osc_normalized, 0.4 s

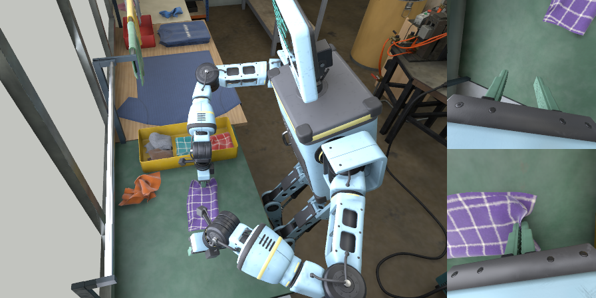R 450 -34 13, 2 5 -100, -6 -100 -5, 3. L 509 322 164, 33 -17 -93, -94 -12 -31, 49. Base. Camera 522 714 1086, -14 -65 -75, -98 19 2

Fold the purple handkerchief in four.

[0.005, 0.017, 0.083, -0.005, 0.008, 0.001, 1.00, 0.000, 0.000, 0.000, 0.000, 0.000, 0.000, 0.10, 0.000, 0.000, 0.000]
